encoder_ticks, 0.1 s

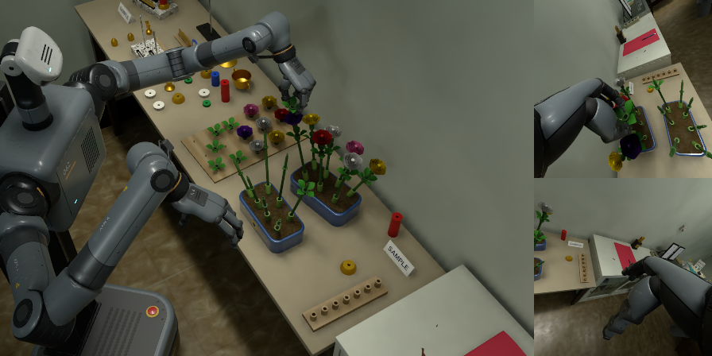R joints 68 74 -24 110 -103 100 -135, 500 -176 1260, 0 0 -100, 100 0 0, 96, tips 17 -13 122, 29 106 123, 6 107 125, -18 107 121. L joints 37 60 -2 102 74 -93 4, 597 340 1156, -7 -5 -100, -91 42 4, 8, tips 17 -29 122, 25 -62 124, 6 -45 63, -13 -42 57. Torso joints 695. Base. Camera 758 -931 2333, -12 64 -76, 98 19 1
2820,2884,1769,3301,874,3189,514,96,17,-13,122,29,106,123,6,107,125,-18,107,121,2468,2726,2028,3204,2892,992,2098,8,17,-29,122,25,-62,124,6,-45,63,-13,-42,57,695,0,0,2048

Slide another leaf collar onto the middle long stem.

2820,2884,1769,3301,874,3190,515,96,17,-13,122,29,106,124,6,107,125,-18,107,121,2500,2681,1978,3203,2896,1006,2075,0,18,-35,121,24,-55,122,6,-45,63,-13,-41,57,695,0,0,2048
